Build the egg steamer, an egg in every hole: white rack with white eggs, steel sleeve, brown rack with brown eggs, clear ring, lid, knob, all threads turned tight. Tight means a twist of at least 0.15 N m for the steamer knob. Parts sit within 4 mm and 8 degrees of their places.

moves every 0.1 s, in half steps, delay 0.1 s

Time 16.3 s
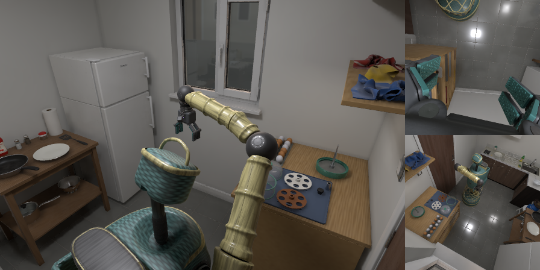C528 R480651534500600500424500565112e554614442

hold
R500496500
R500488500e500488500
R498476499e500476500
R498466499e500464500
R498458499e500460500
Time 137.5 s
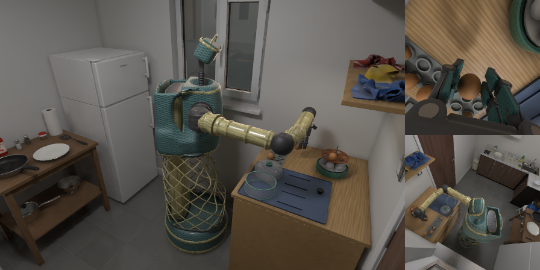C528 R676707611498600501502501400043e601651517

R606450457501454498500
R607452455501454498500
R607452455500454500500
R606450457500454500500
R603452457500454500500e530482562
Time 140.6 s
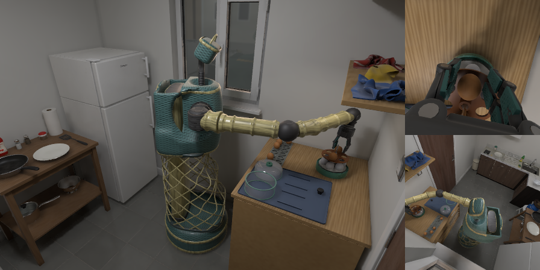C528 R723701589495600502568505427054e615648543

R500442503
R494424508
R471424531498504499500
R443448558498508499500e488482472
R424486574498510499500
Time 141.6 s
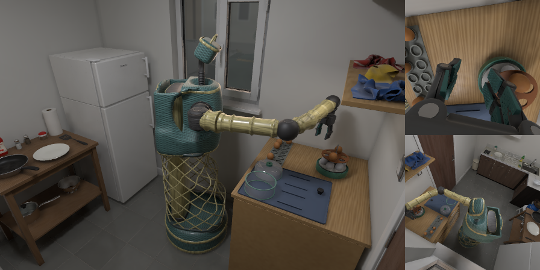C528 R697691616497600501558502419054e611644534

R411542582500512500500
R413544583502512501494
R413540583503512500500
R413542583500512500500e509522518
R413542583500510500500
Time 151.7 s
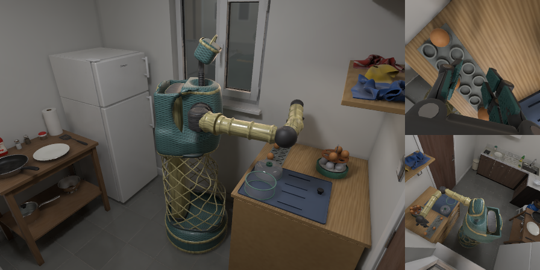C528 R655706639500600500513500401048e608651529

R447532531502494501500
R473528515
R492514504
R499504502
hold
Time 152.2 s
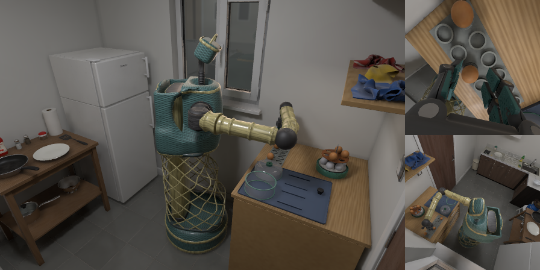C528 R645712645500600500517500401048e609653530

hold
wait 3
R501500498
hold
hold
hold
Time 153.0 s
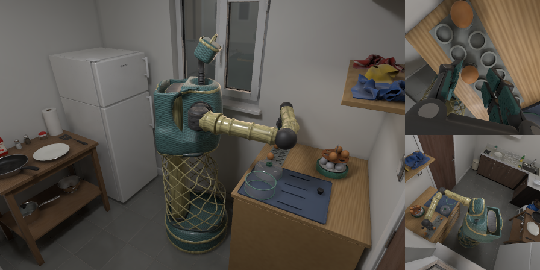C528 R645713645500600500517500401048e609654530

R497514500
R496532502
R496550502e500528503
R497560500e498536499
R498550499e499530502
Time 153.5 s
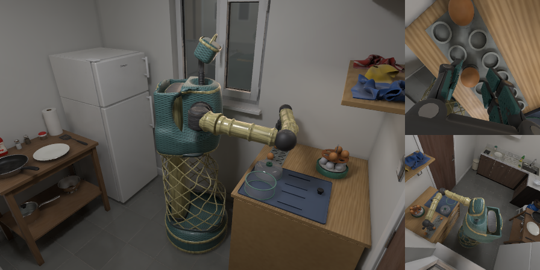C528 R644721645500600500517500401048e609659530

R500530500e498516499
R499514502e500506503
Re500502500
hold
hold
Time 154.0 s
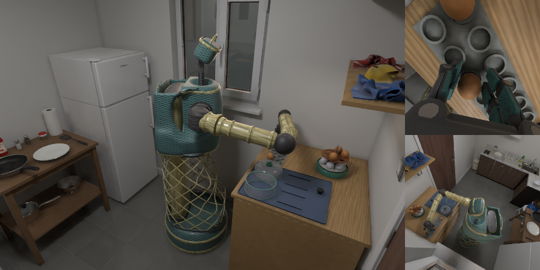C528 R644727645500600500517500401048e609661530

R500498500500498500493
hold
R500500500
hold
hold
R499500502500500500497
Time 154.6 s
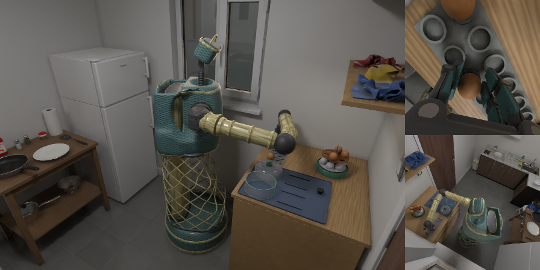C528 R644727645500600500518500402043e609661530

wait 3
R500488500
R502474497
R515456486500488500500
R533444474499472502500e495472489
R558442455499452502500e491470482
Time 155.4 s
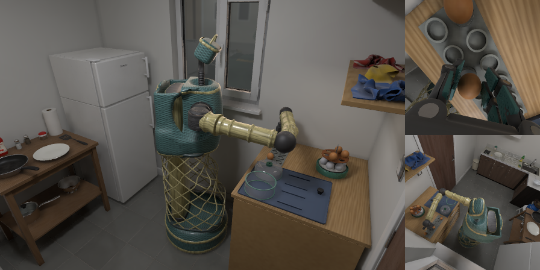C528 R649716641499600500532500405043e608656528

R576450436499436502500e487472474
R585452427499428502500e487478476
R587450427500426500500
R586450429500426500500
R586452429497426500500
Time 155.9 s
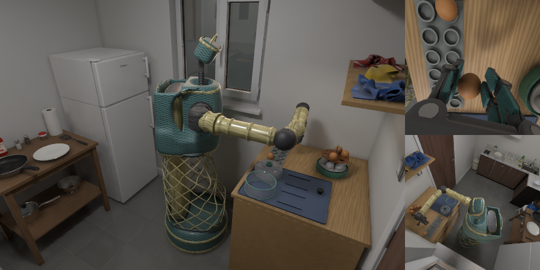C528 R670705623498600500580501440043e605649523

R587450427497424500500e498478499
R587452427498424499500e502482504
R587452427498426499500e504480508
R585452430498428499500
R575456438497434498500
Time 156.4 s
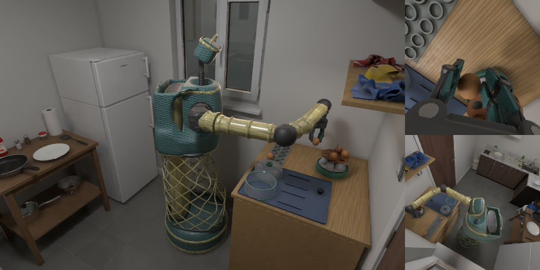C528 R695690601498600498599502511043e605643524

R564464447497444498500
R545474463497460498500
R529484479498476499500
R513494492498490499500
hold
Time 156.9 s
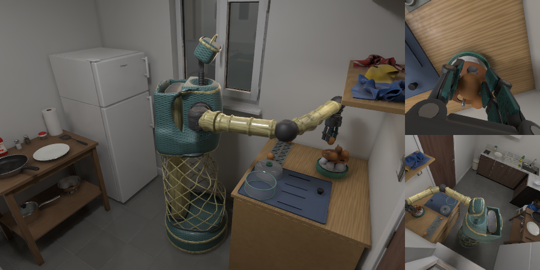C528 R704685594500600497593501537043e606640526

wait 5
R499500502
hold
hold
hold
R502510501
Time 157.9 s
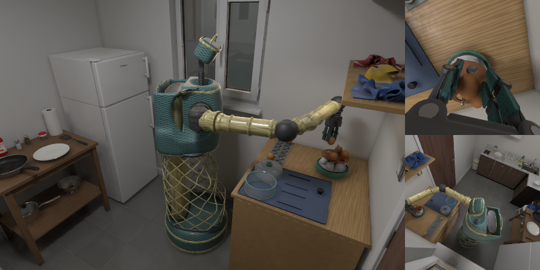C528 R704685594500600496593501536043e606640526

R504524501497498500500
R504544501
R504556501e500534497
R500552500
R498542499
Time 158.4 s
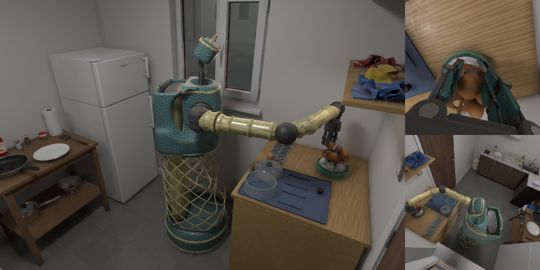C528 R705697594500600495593502537043e607646527

R499526502
R499516502500500500511
hold
R499504502
hold
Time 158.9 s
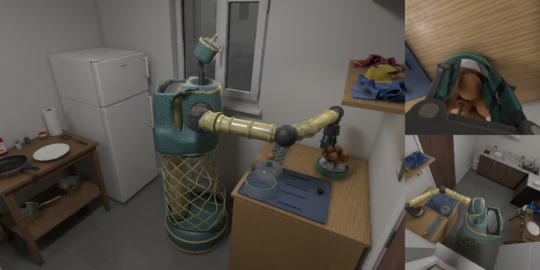C528 R705701594500600495593502537054e607648527

hold
hold
R500484500
R499466502
R497436508
R491418520500494500500
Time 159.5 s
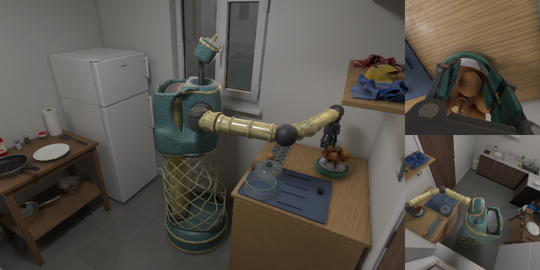C528 R704694594500600495593502537054e607644527

R471430553501478498500
R449468584503464500500e506490512
R437510600502456501500e508514513
R435540604502452501500
R432552604502452501500
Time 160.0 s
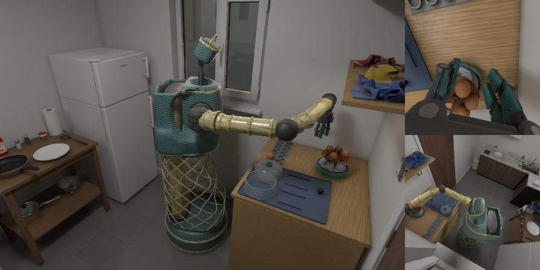C528 R693688612501600496579501561054e609642530

R434552602503452502493
R432552604503452502500
R432552604502452504500e520534541
R432552604502452504500e521534546
R435550601503454502500e522534549
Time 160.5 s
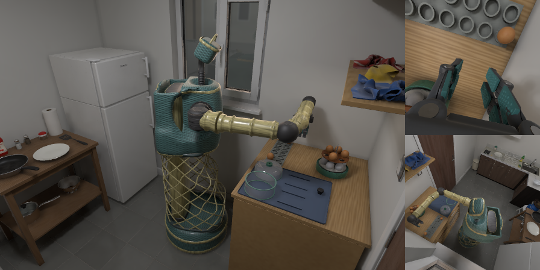C528 R676702640501600499544501590047e614649540

R440544593502458501500e518526547
R448538578502464501500
R463530557502474501500
R478516536502484501500
R490508515502492501500
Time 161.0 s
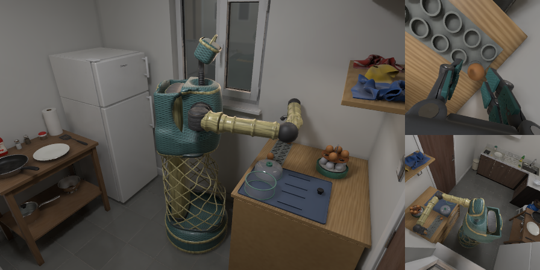C528 R662712662500600500512500599047e618654550

hold
hold
hold
hold
R499514502
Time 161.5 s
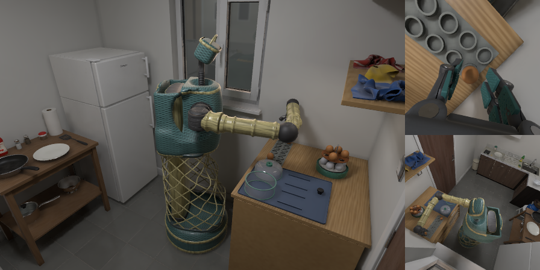C528 R662713662500600500510500599047e618655550

R500532503
R502550501e499532502
R502558501e499538504
R500548500
R499532502
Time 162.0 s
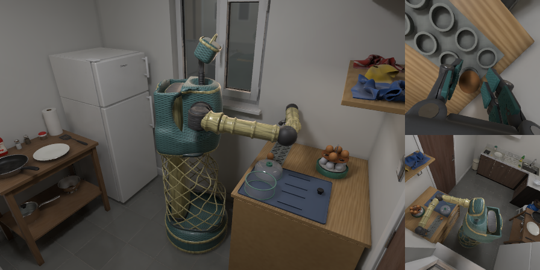C528 R662726662500600500511500599047e617662551

R499512502
hold
hold
R500500500
R500500500500500500493
hold
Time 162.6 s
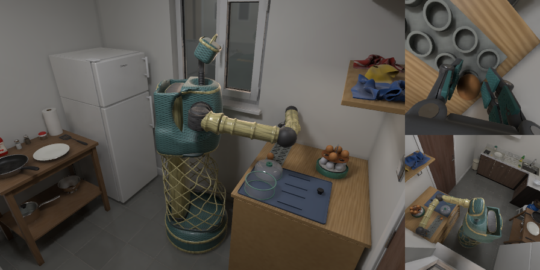C528 R662727663500600500511500599044e617662551

hold
R500500500
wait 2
R500488500
R501474498
R506458485
R512448465
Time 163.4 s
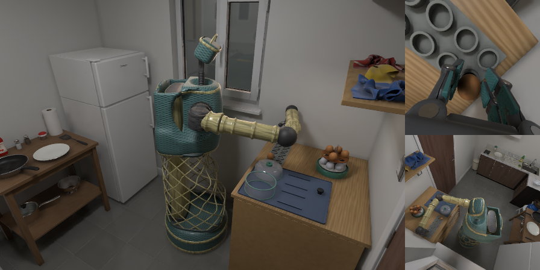C528 R663723662500600500510500599044e617659550

R524448434500502500500e484474450
R535452408500504500500e475482434
R538456397502506501500e469484425
R539458395500506500500e469474429
R538460397500504500500e470482435
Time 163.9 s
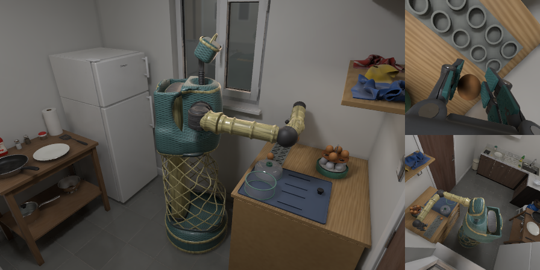C528 R670710641500600502514498599044e611654533

R540452397501504498500e467476438
R539458395500504500500e468482444
R539456395498504499500
R540456397498504499500
R538458400501504498500
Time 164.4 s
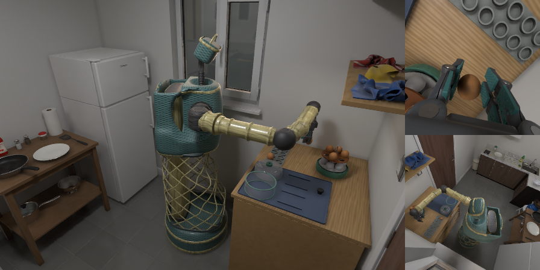C528 R680698612500600502517498598044e602648518

R538456397501506498500e469486457
R536458399e472488463
R533462411500504500500e478488472
R529468427
R520476450498502499500
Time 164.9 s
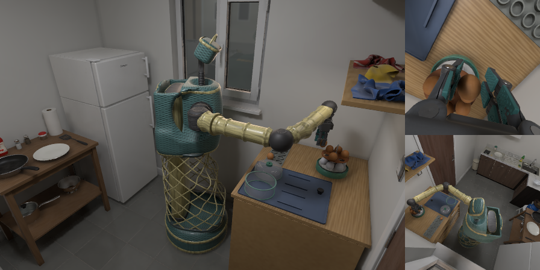C528 R691687584501600504521496598044e595644509

R511488471498502499500
R505494486
hold
hold
hold
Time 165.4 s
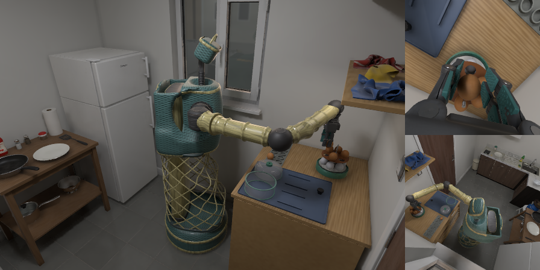C528 R692685580501600503522497597044e594643508

hold
R500510503
R501526506
R501546506
R500556503501500498500
R500554500
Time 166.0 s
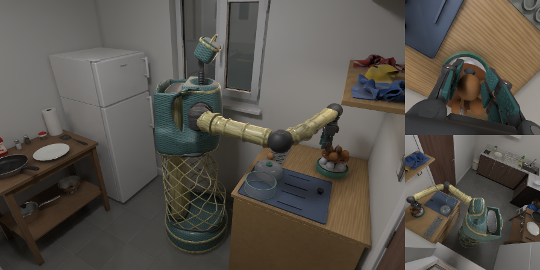C528 R692694580502600503522496597044e594647508

R498542499
R499528502
R499516502500500500510
R499506502
hold
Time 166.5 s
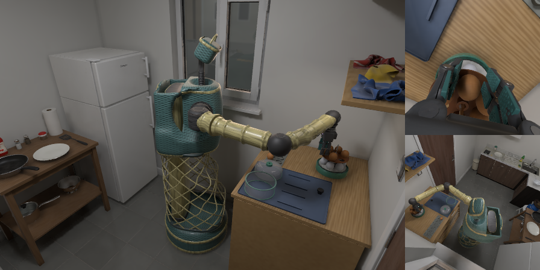C528 R692701580502600504522496597054e594650508

hold
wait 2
R500486500
R497474500e500494500
R478470507500502500500e495492494
R454476517499506502500e485492483
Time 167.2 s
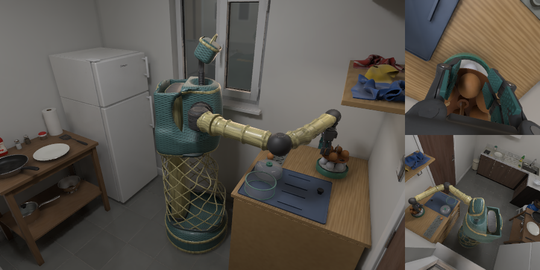C528 R692698580502600504522496597054e593648507

R423494527499508502500e475500470
R399512537500510500500e467504463
R384532541499512502500e464518460
R387526540499512502500
R385528542498512503500
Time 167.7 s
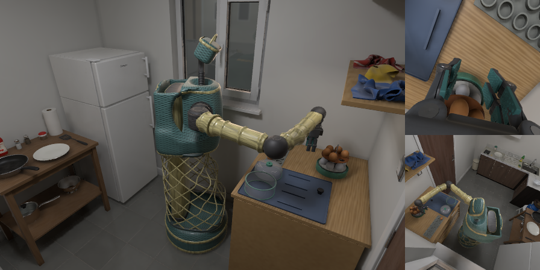C528 R665700590503600502532497595054e585650498

R384530544499512504494e477516477
R385528542500512503500e479516481
R384528541500512503500e485514483
R384526541499514504500e490510490
R387526543499512504500e495514497
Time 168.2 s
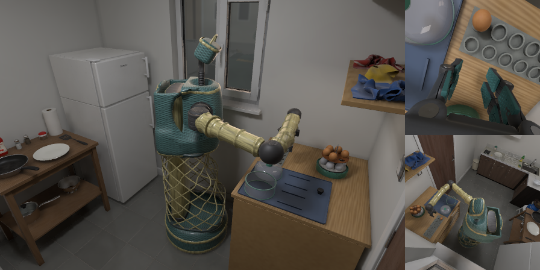C528 R634708601501600501543499590048e580653493

R399524540499510504500e500516500
R415520531500510503500
R438518523
R461510514500504503500
R483504507
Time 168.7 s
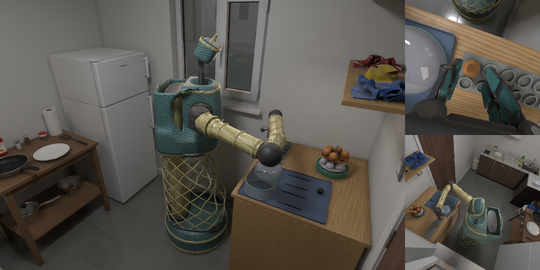C528 R615712608501600500549500587048e580655493

hold
hold
hold
hold
R500516503
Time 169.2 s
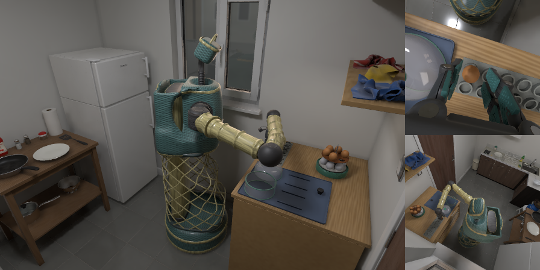C528 R614713609500600500550500587048e580655493

R499532504
R498550503e503530507
R499558502e499536502
R499550502e499530502
R499530502
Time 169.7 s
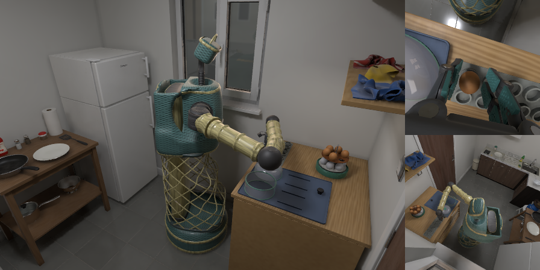C528 R614725609499600500550500587048e580662494

R499514502
hold
hold
hold
hold
R500500500500500500493
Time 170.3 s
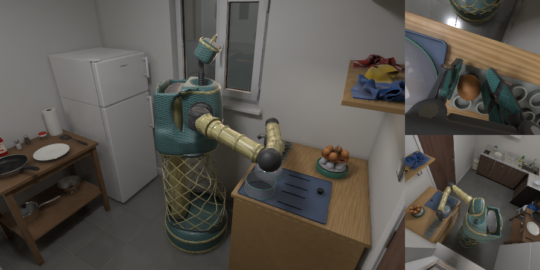C528 R613727610499600500550500587048e580663494

hold
hold
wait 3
R499486502
R503472500500502500500
R518458488500518500500
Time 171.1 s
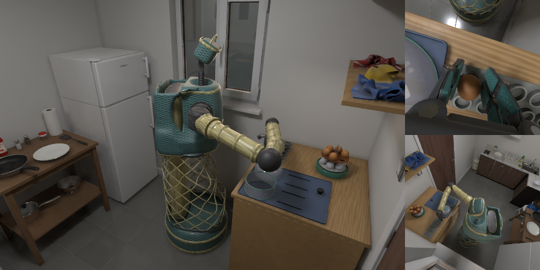C528 R613725609499600500550500587043e580661494

R538452473500540500500e486480485
R564454454500568500500e479484481
R584464439500588500500e478480480
R591468432498598499500e479482481
R593466433498600499500e486484488
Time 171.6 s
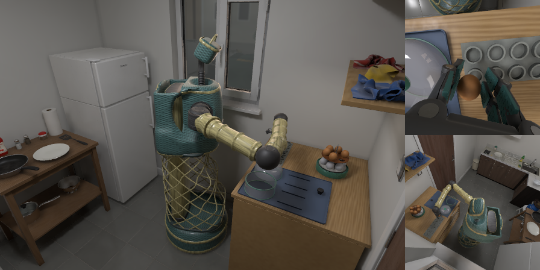C528 R629714598500600501589500546043e575656489

R593464433498600499500e490486490
R594466431498600499500e495484494
R591468432498598499500e501484498
R593468433498598499500e503486502
R593464433498600496500e511484508
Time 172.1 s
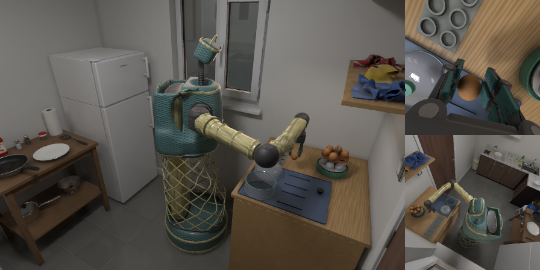C528 R653705579500600500590501456043e575652489

R593466433497600498500
R593466433497600498500
R593470436497600498500
R593466440497600498500e531484529
R594464446497600498500e538490536
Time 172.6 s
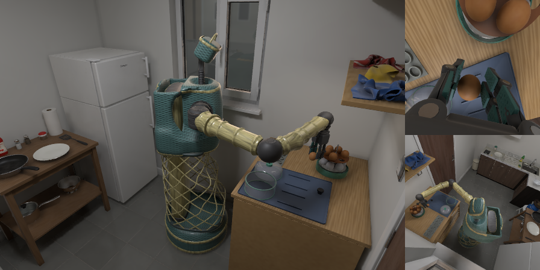C528 R678696560499600499517499402043e581646494

R593466458497598498500
R592464469497598498500
R591466492497598498500
R589468513497598498500
R581474530497588498500
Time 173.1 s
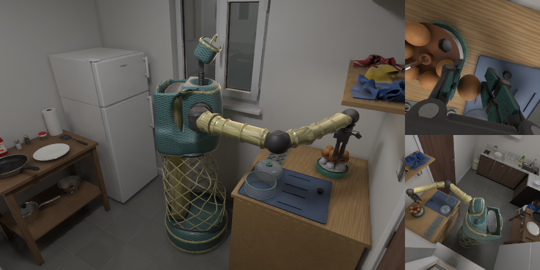C528 R705686552498600499425498434043e595641510

R570484536497576498500e556494578
R545498529498552499500
R525512517498528499500
R510510507498510499500
hold
